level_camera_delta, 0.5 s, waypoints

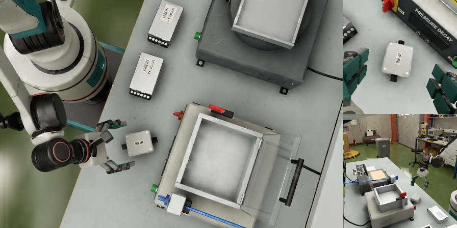R -149 1093 42, 56 82 13, 22 0 -98, 106. Camera 1216, -1 99 12, 100 1 0

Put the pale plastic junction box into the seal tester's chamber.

R532588508
